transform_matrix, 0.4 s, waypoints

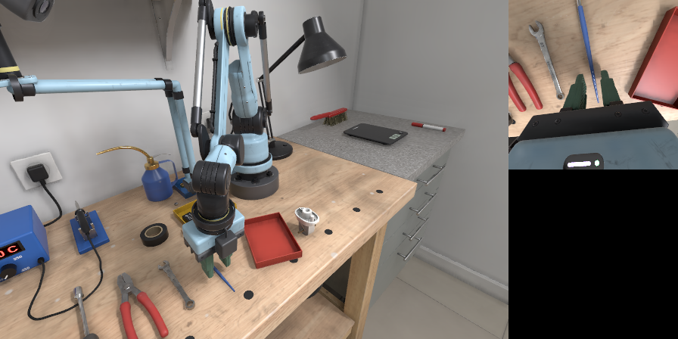R 205 -265 28, -20 0 -98, 0 100 0, 28. Camera 543 -415 416, -70 54 -46, 64 77 -7
matrix: -0.980 0.001 -0.201 0.205 0.001 1.000 -0.001 -0.265 0.201 -0.001 -0.980 0.028; gripper: 0.028

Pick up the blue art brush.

matrix: -0.980 0.001 -0.201 0.205 0.001 1.000 -0.001 -0.265 0.201 -0.001 -0.980 0.016
